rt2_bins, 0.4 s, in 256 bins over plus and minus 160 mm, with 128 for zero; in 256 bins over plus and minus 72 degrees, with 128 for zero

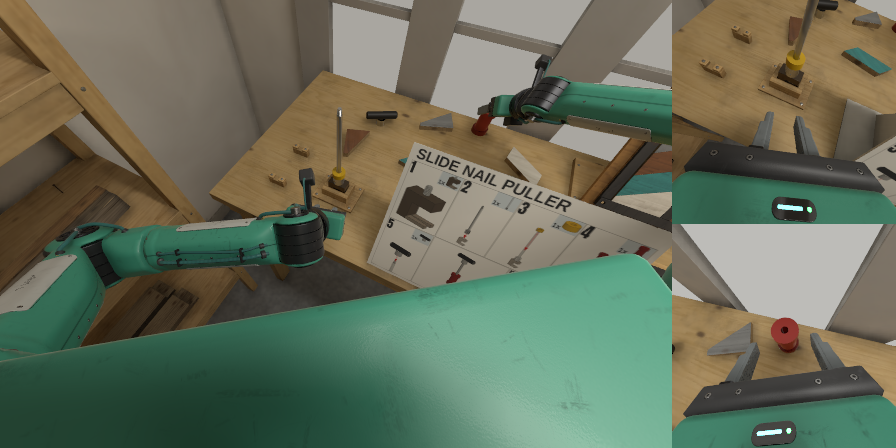R 705 -580 105, 70 -16 -70, -22 -98 1, 76. L 459 -46 96, 66 -27 -71, -37 -93 1, 30. Base. Camera 119 -14 633, 49 -8 -87, -17 -99 0

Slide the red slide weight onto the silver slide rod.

0 155 121 104 128 128 128 79 128 128 128 128 128 128 185 128 128 128
